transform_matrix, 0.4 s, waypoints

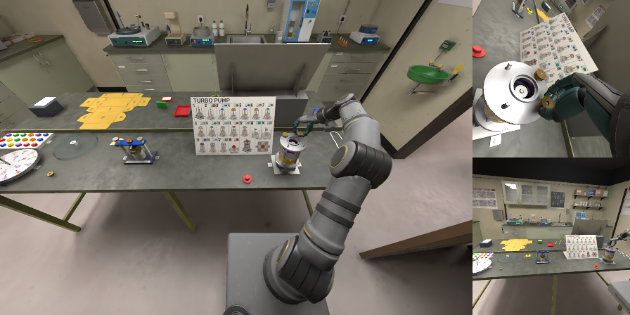R 575 -137 199, 3 4 -100, 64 77 5, 21, tips 13 22 104, 20 55 105, 5 56 105. Base. Head 0 50. Camera 17 158 687, 64 0 -77, 0 -100 0
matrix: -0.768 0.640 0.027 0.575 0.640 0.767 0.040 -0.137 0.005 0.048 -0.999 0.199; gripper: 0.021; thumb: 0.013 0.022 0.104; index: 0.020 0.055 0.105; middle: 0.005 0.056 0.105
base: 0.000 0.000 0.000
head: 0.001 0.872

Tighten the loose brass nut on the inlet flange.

matrix: -0.463 0.885 0.042 0.575 0.886 0.463 0.026 -0.137 0.003 0.049 -0.999 0.199; gripper: 0.005; thumb: 0.013 0.032 0.102; index: 0.019 0.048 0.105; middle: 0.005 0.052 0.104
